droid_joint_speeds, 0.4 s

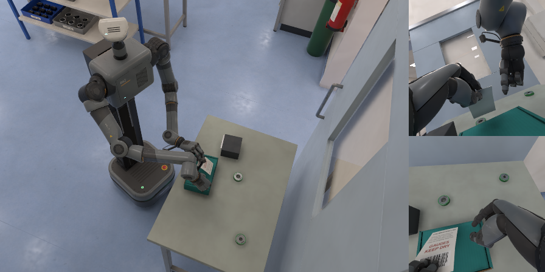R joints 47 19 -38 65 51 -69 52, 664 -35 140, -37 47 -80, 89 -6 -45, 4, tips 17 32 123, 25 61 125, 6 44 75, -13 41 67. L joints 5 10 -45 80 -94 -55 123, 575 23 168, 85 0 -53, -52 -26 -82, 0, tips 17 -42 123, 24 -55 124, 6 -55 124, -14 -42 56. Torso joints 829. Base. Camera 1119 -667 1712, -34 44 -83, 75 66 5

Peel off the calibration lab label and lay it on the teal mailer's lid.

[0.00, 0.00, 0.00, 0.00, 0.00, 0.00, 0.00, 0.95, 0.000, 0.000, 0.000, 0.000, 0.000, 0.000, 0.000, 0.000, 0.000, 0.000, 0.000, 0.000, 0.01, 0.01, -0.01, -0.02, -0.01, 0.00, 0.05, 1.00, 0.000, 0.000, 0.000, 0.000, 0.000, 0.000, 0.000, 0.000, 0.000, 0.000, 0.000, 0.000, 0.000, 0.000, 0.000, 0.000]
